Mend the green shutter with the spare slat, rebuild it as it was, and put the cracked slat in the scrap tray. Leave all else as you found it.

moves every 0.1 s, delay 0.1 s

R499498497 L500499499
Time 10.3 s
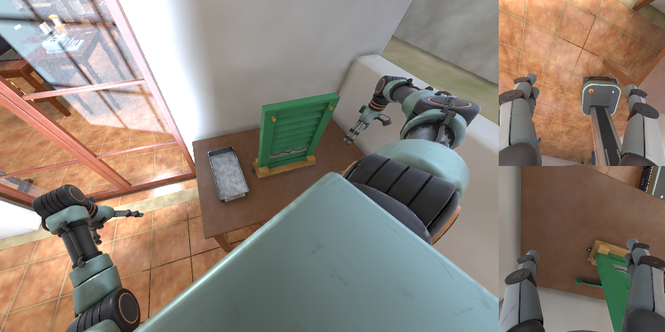C555 R629640398500600500421500439126t500425646i512574647m488574647e604561325 L377659295500600500579500561126t500575645i512426647m488426647e424618233 E463555

E509499
E533497
E566494
E600491
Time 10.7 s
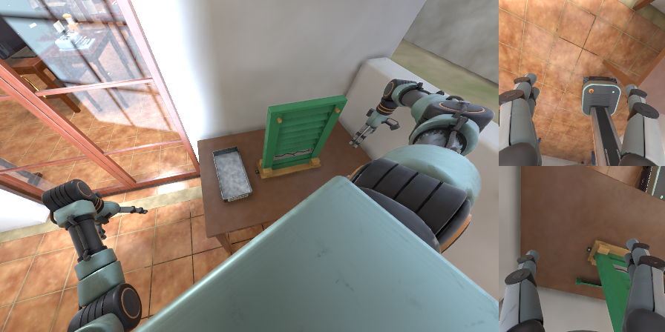C554 R639640389500600500417500445126t500425646i512574647m488574647e610560317 L382659303500600500583500555126t500575645i512426647m488426647e424618238 E466554

E627489
E640488
R499498498 E637488
E617490
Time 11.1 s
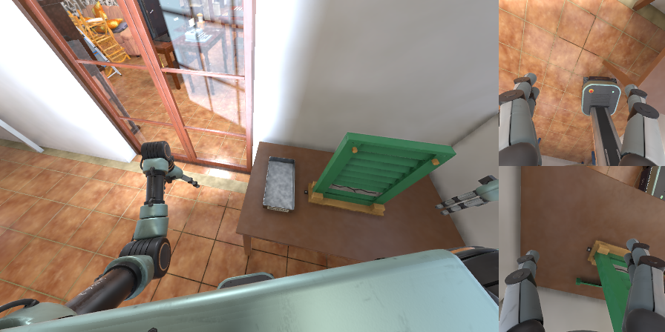C552 R697640300500600500400500493126t500425646i512574647m488574647e637561252 L431660351500600500600500507126t500575645i512426647m488426647e436619274 E496552

E586492
hold
hold
hold
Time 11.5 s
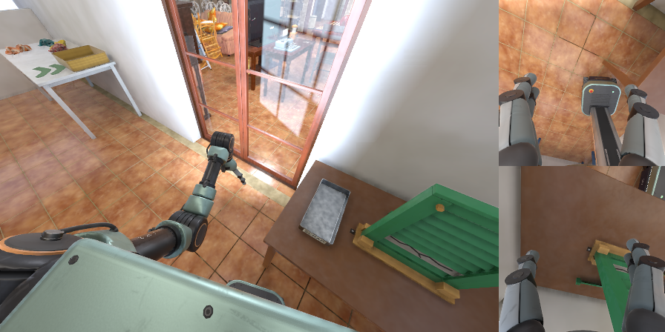C550 R708641226500600500404500528126t500425646i512574647m488574647e635562202 L477660367500600500596500472126t500575645i512426647m488426647e455619293 E516550

hold
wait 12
L498498499
R498493499e500495500 L498494499e500495500
R498486499e500488500 L499488499e500488500
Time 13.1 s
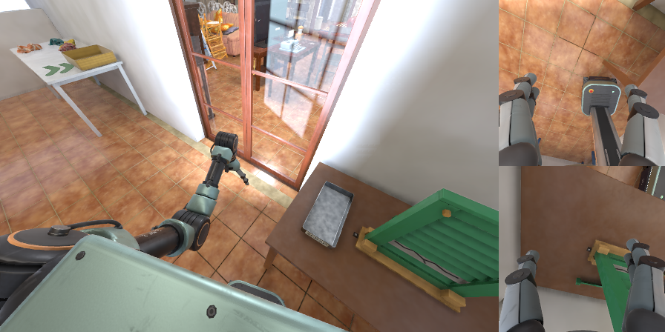C550 R708641223500600500404500529126t500425646i512574647m488574647e634562200 L478660367500600500596500471126t500575645i512426647m488426647e455619293 E517550

R497479499e500480500 L499481500e501481501
R497475499e501474500 L499476499e501478501
R497473499e501472500 L499474499e501478501
R498474499e501475500 L499475499e501478501
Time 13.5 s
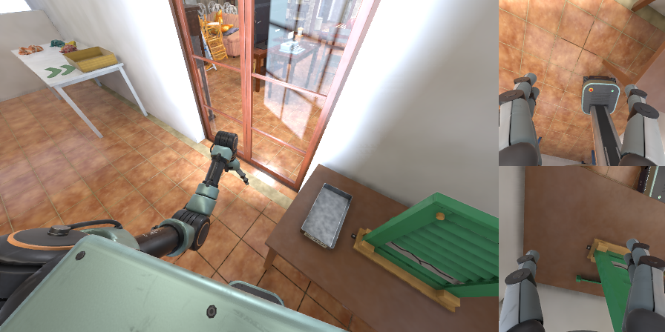C550 R708640223500600500404500529126t500425646i512574647m488574647e634561200 L478659367500600500596500471126t500575645i512426647m488426647e455619293 E517550

R497477499e500479500 L499478500e501478501
R497478499e500480500 L499479500e500478501
R497477499e500479500 L499478499e500478500
R497476498e500478500 L498477499e500478500
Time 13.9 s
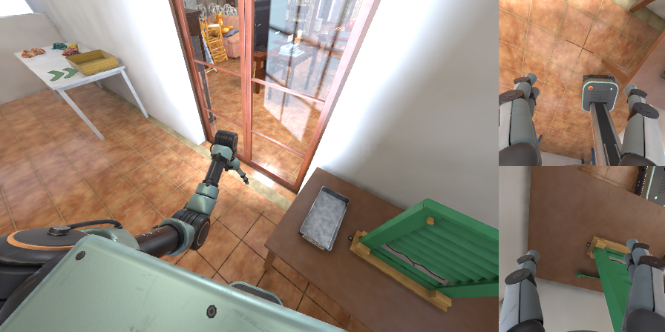C550 R708639223500600500404500529126t500425646i512574647m488574647e635560200 L479659367500600500596500471126t500575645i512426647m488426647e456619294 E517550

R497477498e500479500 L498478499e500478500
R498476499e500479500 L499478500e501477501
R497478499e500481500 L499479499e501478500
R497477499e500479500 L499478499e501478500
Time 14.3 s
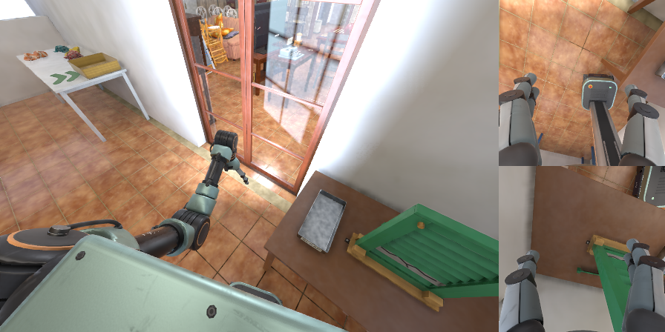C550 R708639223500600500404500529126t500425646i512574647m488574647e635560200 L478659367500600500596500471126t500575645i512426647m488426647e455619294 E517550

R497478499e500480500 L499479499e500478500
R498481499e499486500 L499483499e500478500
R497487499e499493500 L499489499e500484499
hold
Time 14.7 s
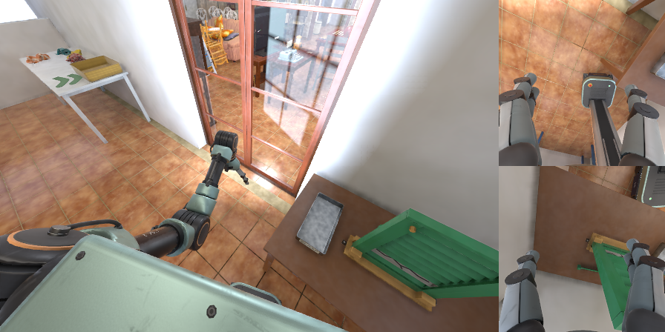C550 R708640223500600500404500529126t500425646i512574647m488574647e634561200 L479659367500600500596500471126t500575645i512426647m488426647e455619293 E517550

hold
hold
hold
hold
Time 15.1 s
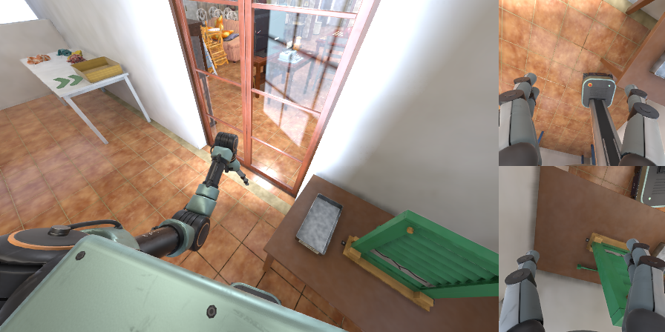C550 R708641223500600500404500529126t500425646i512574647m488574647e634562200 L479661367500600500596500471126t500575645i512426647m488426647e455620293 E517550

R497506504501502497500t500506500i500494500m500494500
R497516512502504494500t500512500i500488500m500488500
R495528520503507491500t500511500i500489500m500489500
R494537527505510488500t500509499i500490499m500490499
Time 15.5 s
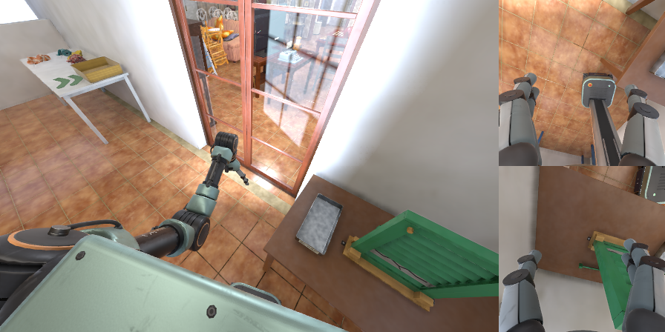C550 R708645225504600501405503532119t500431646i512567647m488567647e634561199 L479660367500600500596500471126t500575645i512426647m488426647e455620293 E517550

R490540529506511486500t500507500i500489500m500489500
R488537527507511485500t500506500i500489500m500489500
R484533522509510485500t500506500i500488500m500488500
R481529519511510485500t500507500i500489498m500489498 L498499499
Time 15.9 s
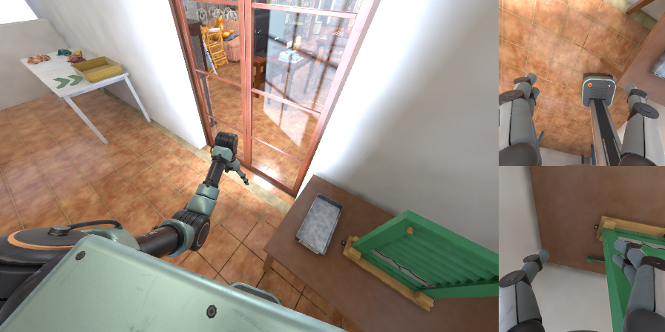C550 R706661237523597506413518546095t500442646i512554647m488554647e632566196 L479660367500600500596500471126t500575645i512426647m488426647e455620293 E517550

R480522513511509487500t500507500i500489493m500489493
R480517510512508489500t500508500i500488487m500488487
R482513507512506491500t500509498i500488486m500488486
R483509505512505492500t500509494i500489490m500489490
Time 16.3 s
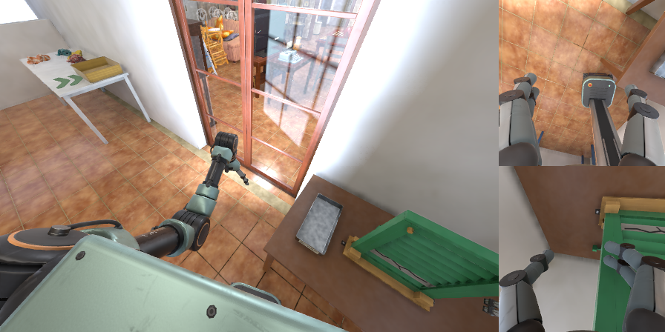C550 R699671243542589516424525560071t500450646i512538640m488538640e631567192 L479660367500600500596500471126t500575645i512426647m488426647e456620293 E517550

R485506504512505493500t500509491i500489496m500489496
R486503503512504494500t500510488i500491499m500491499
R487500503513504494500t500511489i500495500m500495500
R488498503513503495500t500509493i500497500m500497500
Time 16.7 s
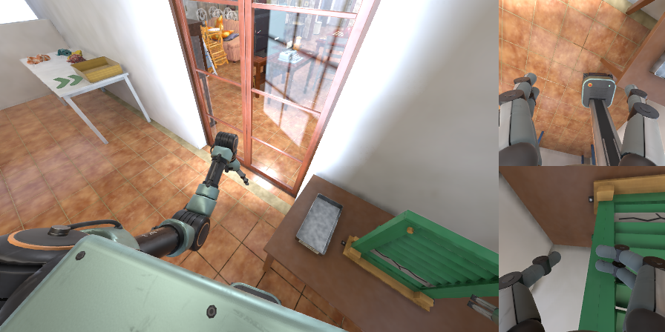C550 R693675246552581528430521569045t500463637i512525631m488525631e629569188 L479660367500600500596500471126t500575645i512426647m488426647e456620293 E517550

R489496504513503495500t500507497
R490494503513503495500t500506499
R491491503515503495500t500505500
R491489503517502495500t500504500
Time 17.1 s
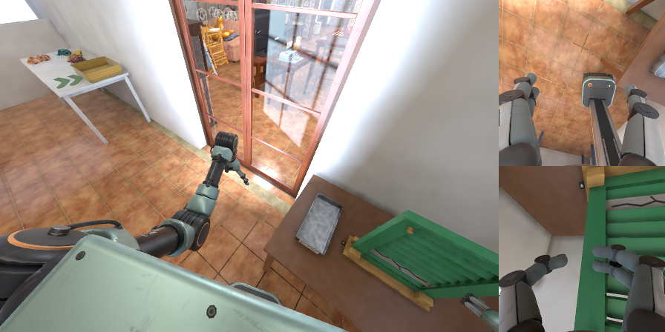C550 R689674248559571539435513575032t500473630i512522631m488522631e627570185 L479660367500600500596500471126t500575645i512426647m488426647e456619293 E517550

R492487502517502495500
R492484501518501496500
R493482499519500496500
R494481498520499496500
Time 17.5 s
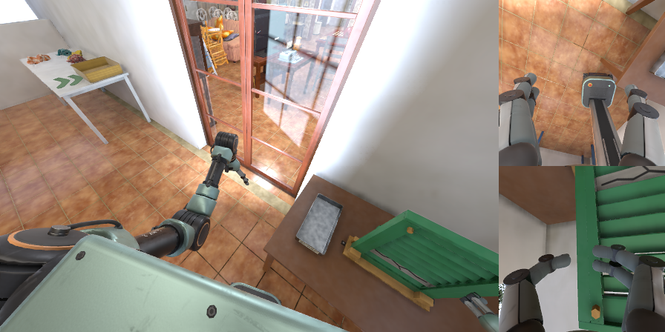C550 R686669250564556552437499578028t500477630i512522631m488522631e626570182 L479660367500600500596500471126t500575645i512426647m488426647e456619293 E517550

R494480497520499496500
R495478496520498496500
R496477497521497497500
R498477497520497498500
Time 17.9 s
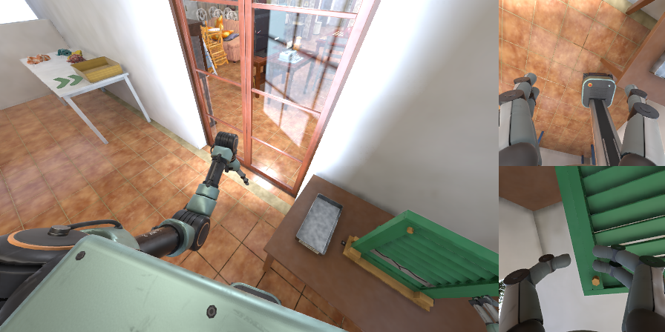C550 R684661249566535567435481574028t500477630i512522631m488522631e623571178 L479660367500600500596500471126t500575645i512426647m488426647e456619293 E517550

R500476499520497498500
R505475503520497497500
R508476506518498498500
R508480507514499499500
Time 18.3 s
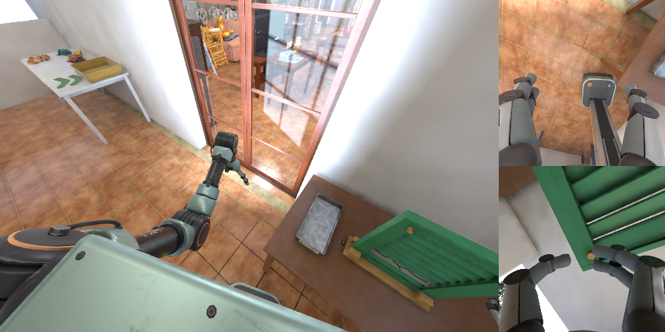C550 R685651250563513576432463563028t500477630i512522631m488522631e620576175 L479660367500600500596500471126t500575645i512426647m488426647e456619293 E517550

R506485506510499499500
R503492503506499499500
R500496500
hold
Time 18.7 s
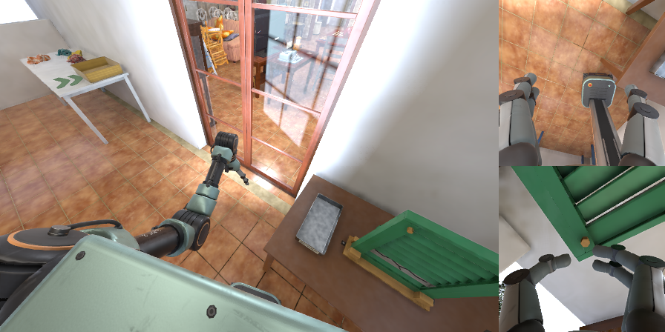C550 R688645252562500579430455555028t500477630i512522631m488522631e618580175 L479660367500600500596500471126t500575645i512426647m488426647e456619293 E517550

hold
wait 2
R498498499
hold
hold
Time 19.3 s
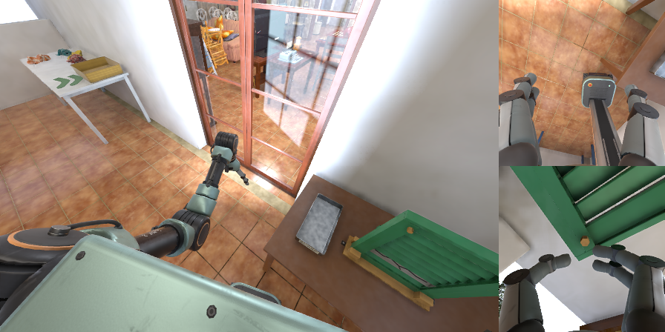C550 R688645252562500579430455555028t500477630i512522631m488522631e618580175 L479660367500600500596500471126t500575645i512426647m488426647e456619293 E517550

R498498499
hold
hold
R503499505
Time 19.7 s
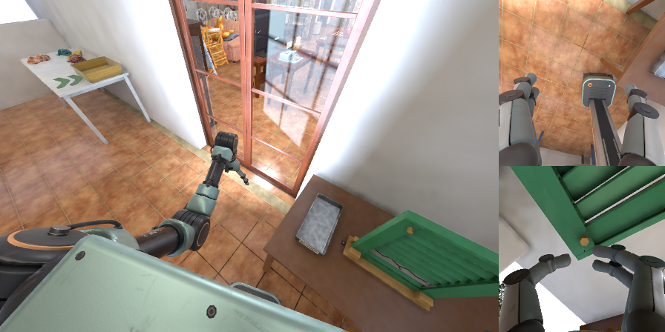C550 R688645252562500579430455555028t500477630i512522631m488522631e618579175 L479660367500600500596500471126t500575645i512426647m488426647e456619293 E517550

R508500511
R511501516499500500500
R512501517
R510500515
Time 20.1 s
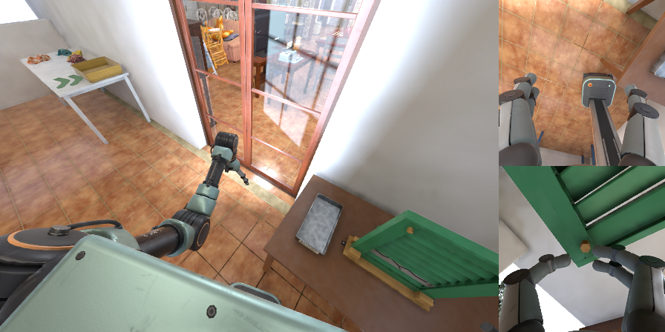C550 R692645257562500579430455555028t500477630i512522631m488522631e618583177 L479660367500600500596500471126t500575645i512426647m488426647e456619293 E517550

R508499511
R505499508
R503499505
R501498502
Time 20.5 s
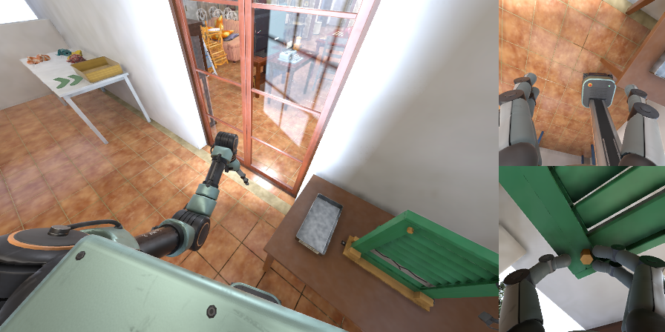C550 R695646262562500579430455555028t500477630i512522630m488522630e617588180 L479660367500600500596500471126t500575645i512426647m488426647e456619293 E517550

R501498502
hold
hold
Rt500503500i500496500m500496500
Rt500504500i500495500m500495500
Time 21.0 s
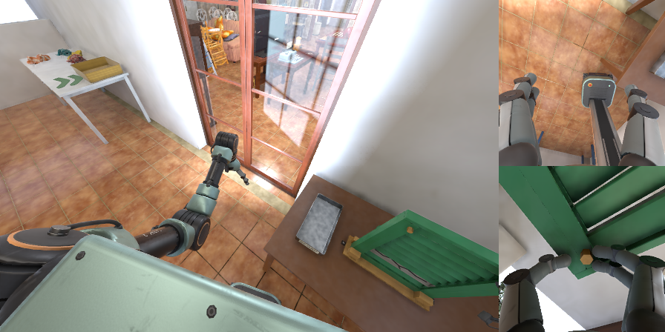C550 R696646262562500579430455555028t500477629i512522630m488522630e617588181 L479660368500600500596500471126t500575645i512426647m488426647e456619294 E517550

hold
Rt500503500i500499500m500496500
Rt500503501i500501501m500496501
Rm500496501
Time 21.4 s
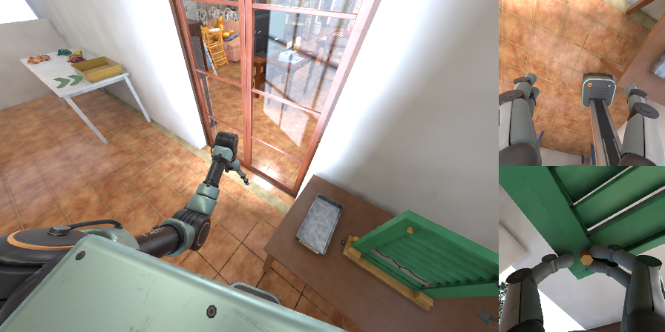C550 R696646262562500579430455555020t500481629i512518630m488516630e617588181 L479660368500600500596500471126t500575645i512426647m488426647e456619294 E517550

Rt500503501m500496501
Rt500504500m500495500
Rm500495500
Rt500504500m500495500
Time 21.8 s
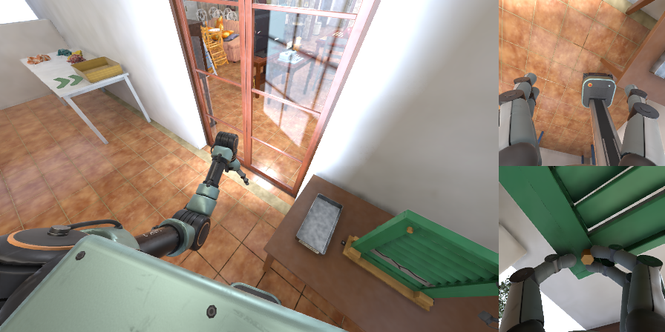C550 R696646262562500579430455555014t500485629i512519630m488511630e617588181 L479660368500600500596500471126t500575645i512426647m488426647e456619294 E517550

Rm500496500
Rt500503500m500496500
Rt500503500m500496500
Rt500503501m500497501
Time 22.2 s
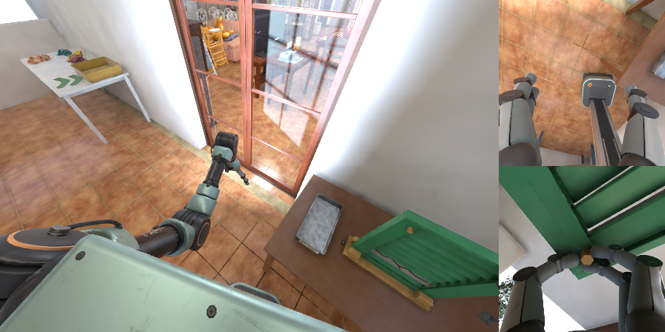C550 R696646262562500579430455555008t500488629i512519630m488506630e617588181 L479660368500600500596500471126t500575645i512426647m488426647e456619294 E517550

Rt500503501
Rt500503501
Rt500503500
Rt500503500
Rt500502498i500496499m500497499
Rt500506495i500492497m500493496
R500498502502500503500t500510492i500489495m500490494
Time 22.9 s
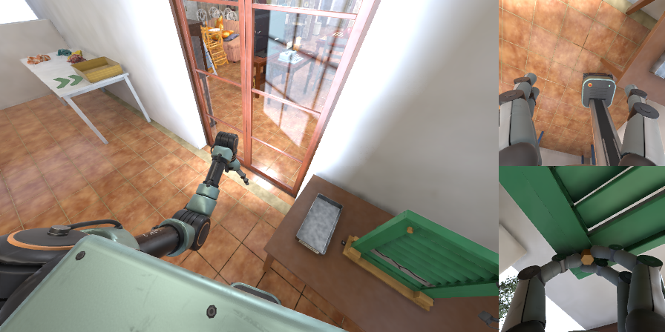C550 R696646262562500579430455555002t500493629i512519630m488504630e617588181 L479660368500600500596500471126t500575645i512426647m488426647e456619294 E517550

R498499500513500517500
R497500498521500526500t500511493
R496498497506500507500t500509494i500491497m500495497
R496496497483500478500t500506497i500494499m500498499
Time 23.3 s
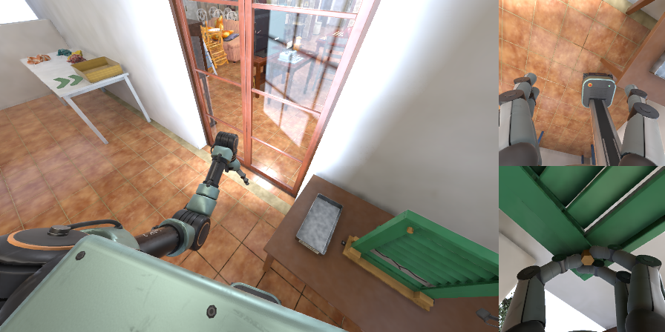C550 R695647262562501579441434547000t500493628i512518629m488499628e617588181 L479660367500600500596500471126t500575645i512426647m488426647e456619293 E517550

R495494497470500461500t500504498i500495499m500499500
R495495497472500463500
R496497497493500490500t500505496i500494497
R497500496517500522500t500507495i500493496m500496497
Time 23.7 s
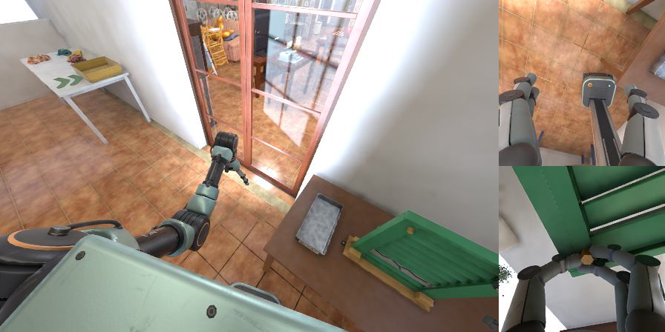C550 R695645261562500578424479561000t500493629i512518631m488500629e617586180 L479660367500600500596500471126t500575645i512426647m488426647e455620293 E517550

R497502496530500539500t500508494i500492496
R496502496529500537500t500509493i500491495m500495496
R496499496508500509500t500510493i500490495m500494496
R496496496484500478500t500511492i500489494m500493495
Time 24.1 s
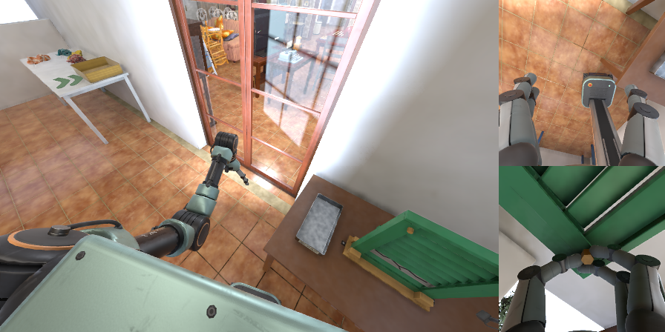C550 R694646261562501578441434547000t500493629i512518631m488500629e617587179 L478660367500600500596500471126t500575645i512426647m488426647e455620293 E517550

R496495496471500462500
R495496496471500464500t500512492i500487494m500492496
R495498496493500492500
R496500496515500519500
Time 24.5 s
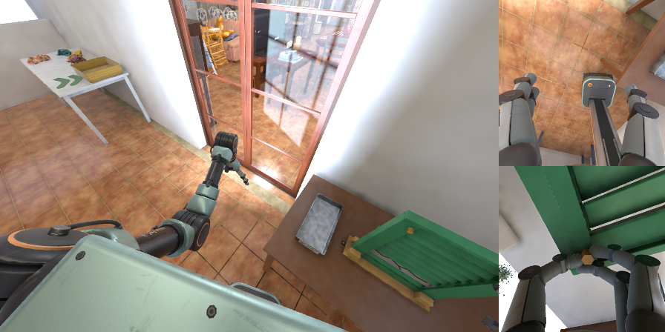C550 R694645260562500578424478561000t500494629i512518631m488499628e617586179 L478660367500600500596500471126t500575645i512426647m488426647e455620293 E517550

R497500496517500522500i500487493m500492495
R497499497508499510500t500513491
hold
R497499497501500501500
